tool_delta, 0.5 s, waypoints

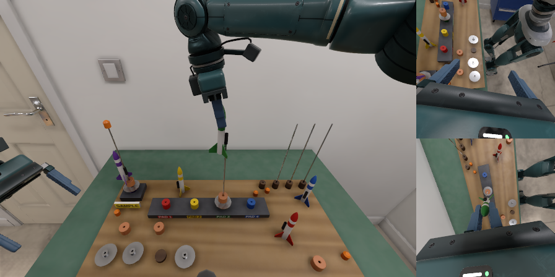R 30 193 354, 23 97 1, 3 1 -100, 17. L -324 319 190, 69 70 -19, -26 -1 -97, 110. Base. Head 0 35. Camera 577, 0 57 82, 100 0 0

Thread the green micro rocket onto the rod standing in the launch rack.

R483500600500500500498 L500500500 B500500500
